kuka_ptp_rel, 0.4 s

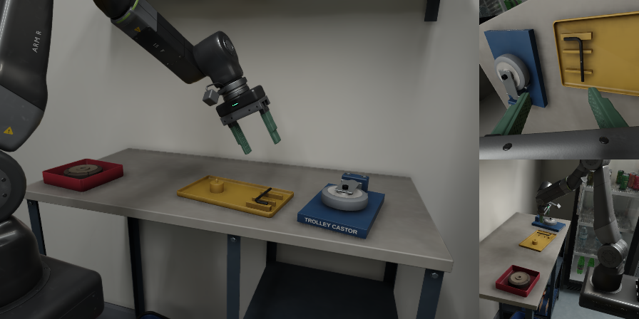R joints 18 29 94 -33 46 9, 505 -298 146, 12 -45 -89, 15 89 -43, 73. Torso joints 432. Base. Camera -221 -540 324, 89 36 -27, 38 -92 2

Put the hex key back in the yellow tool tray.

PTP_REL {A1 0.00, A2 -0.97, A3 -0.24, A4 0.30, A5 0.46, A6 -0.43}
GRIP(80.4)
